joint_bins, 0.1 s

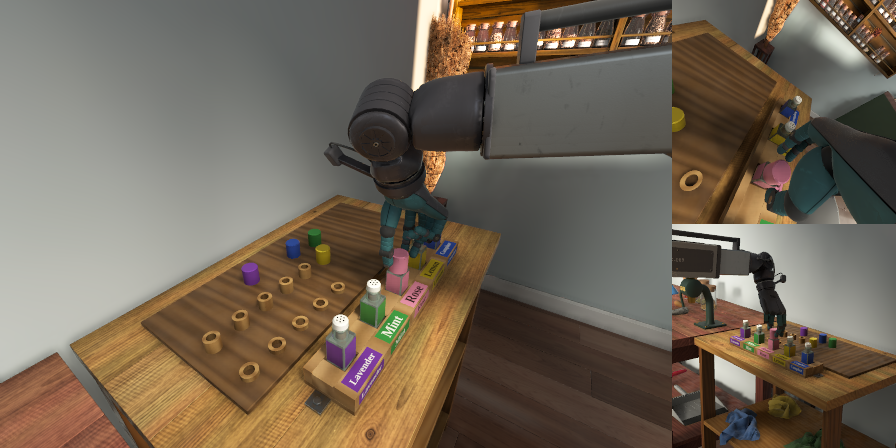R joints -10 83 121 -26 -95 114, 633 21 98, 4 15 -99, -24 -96 -15, 46, tips 14 16 122, 25 78 123, 6 76 123, -9 29 71, -18 31 61. Torso joints 684. Camera 498 428 367, 47 -75 -46, -85 -52 -2

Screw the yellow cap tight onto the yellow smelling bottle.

129 130 127 126 138 104 138 128 129 128 128 128 128 128 128 128 128 128 128 128 128 130 128
